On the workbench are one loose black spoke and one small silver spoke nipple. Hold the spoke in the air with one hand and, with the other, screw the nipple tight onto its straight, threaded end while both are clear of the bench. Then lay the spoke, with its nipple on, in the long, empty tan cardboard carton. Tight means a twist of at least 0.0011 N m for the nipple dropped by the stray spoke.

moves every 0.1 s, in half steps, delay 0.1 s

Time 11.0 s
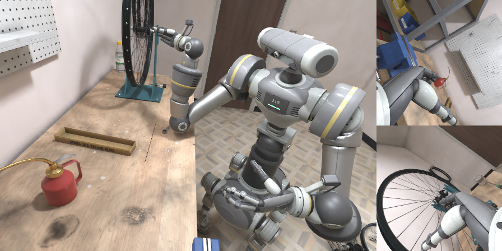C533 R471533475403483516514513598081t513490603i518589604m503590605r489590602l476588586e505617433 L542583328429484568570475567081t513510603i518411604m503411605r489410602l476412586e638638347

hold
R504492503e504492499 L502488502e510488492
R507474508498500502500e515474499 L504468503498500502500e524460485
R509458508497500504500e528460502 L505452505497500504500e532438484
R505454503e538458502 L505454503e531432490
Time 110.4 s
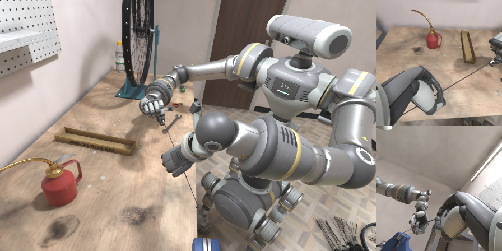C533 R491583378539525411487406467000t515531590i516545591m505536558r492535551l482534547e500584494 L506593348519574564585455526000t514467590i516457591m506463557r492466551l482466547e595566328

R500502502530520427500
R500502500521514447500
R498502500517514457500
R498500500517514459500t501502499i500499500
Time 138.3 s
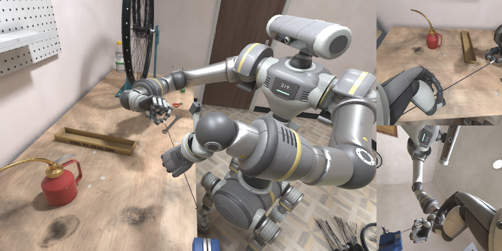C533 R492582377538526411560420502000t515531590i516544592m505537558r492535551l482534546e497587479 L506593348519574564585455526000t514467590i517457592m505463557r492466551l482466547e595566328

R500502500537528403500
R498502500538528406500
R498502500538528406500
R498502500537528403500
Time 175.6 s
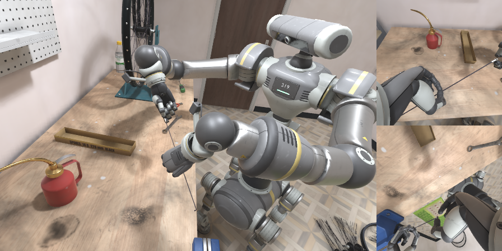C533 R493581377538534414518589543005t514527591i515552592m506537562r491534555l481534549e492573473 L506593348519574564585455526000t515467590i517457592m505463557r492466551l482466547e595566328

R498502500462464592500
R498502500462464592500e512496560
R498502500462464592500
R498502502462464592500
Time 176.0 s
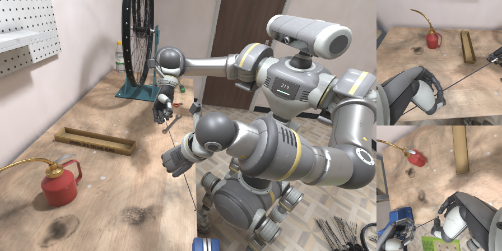C533 R493581377538534414446584509005t514527591i515552592m506537562r491534555l481534549e494572485 L506593348519574564585455526000t515467590i517457592m505463557r492466551l482466547e595566328

R496498501462466592500
R496498499462466592500
R496498497460464592500
R498500498469472571500
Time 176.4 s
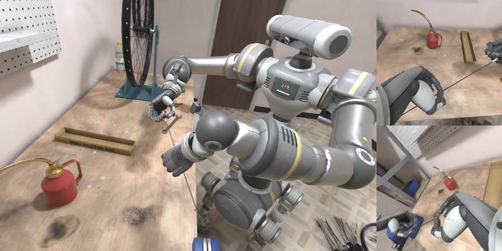C533 R492581377538534414408526470005t514527591i515552592m506537562r491534555l481534549e498573498 L506593348519574564585455526000t515467590i517457592m505463557r492466551l482466547e595566327

R502500500487488534500
R500498500496498507500
hold
hold
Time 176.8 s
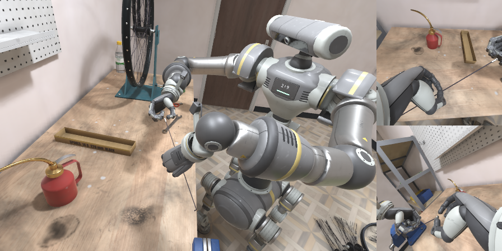C533 R492581377538534414408500460005t514527591i515552592m506537562r491534555l481534549e501575502 L506593348519574564585455526000t515467590i517457592m505463557r492466551l482466547e595566327

hold
Rt500503500i500496500l501499502
Rt500505500i501494500
R500502500
Rt500503500i501494500
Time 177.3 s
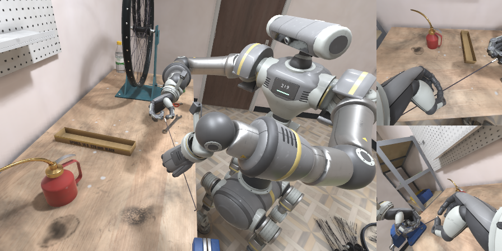C533 R492581377538534414408500460000t514530591i515548592m506537562r491534555l482533550e501575502 L506593348519574564585455526000t515467590i517457592m505463557r492466551l482466547e595566327

Rt500503500i500495499
Rt500499499i500499499
Rt500501498i500498498l500500499
R500500498m500500498r500500498l500500498
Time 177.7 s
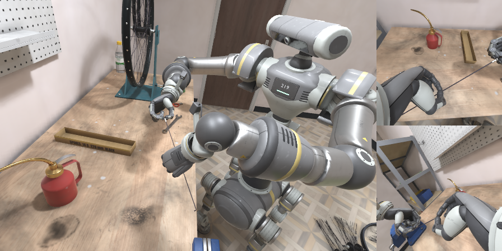C533 R492581377538534414408500460000t514531591i516545592m506537562r491534555l482533550e501575502 L506593348519574564585455526000t515467590i517457592m505463557r492466551l482466547e595566327

Rt501503499m500500497
Rr500500498l500500498
Rm500500498r500500498l500500498
Rt500502499i500497499m500500498
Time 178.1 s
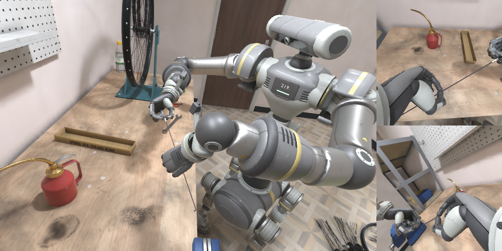C533 R492581376538534414408500460000t515531590i516545592m506537559r492534553l482533548e501575502 L506593348519574564585455526000t515467590i517457592m505463557r492466551l482466547e595566327

hold
hold
hold
hold
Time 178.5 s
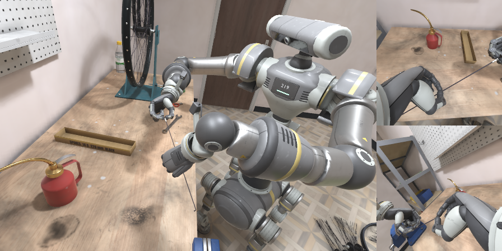C533 R492581376538534414408500460000t514531590i516545592m506537557r492534552l482533547e501575502 L506593348519574564585455526000t515467590i517457592m505463557r492466551l482466547e595566327

R500500500508508479500
R500500500524524442500
R502500500534532415500e479484463
R504500501538534408500
